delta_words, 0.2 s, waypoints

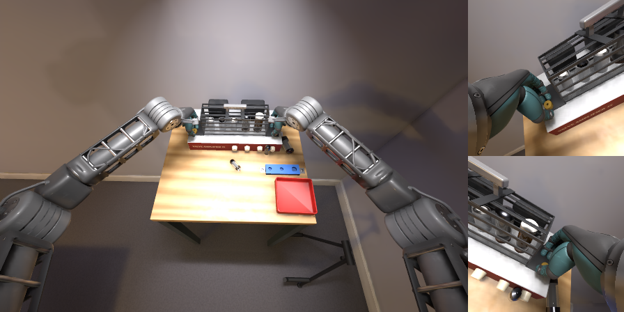R 157 573 466, -12 99 0, 3 0 100, 23, tips 20 27 125, 24 65 125, 6 65 125, -10 40 66. L -158 571 460, 10 99 -1, -2 0 -100, 22, tips 15 -28 124, 24 -65 125, 6 -66 126, -10 -40 66. Head 1 59. Camera 649, 0 86 51, 100 0 0

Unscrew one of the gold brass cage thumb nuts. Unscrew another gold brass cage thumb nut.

R right 10 down 1 near 2 ccw 1 tipright 1 close 17t478508496i500500500m500500501r500500500 L right 2 tipaway 0 close 1t500500500i499501500m500500500r500500499 E499500
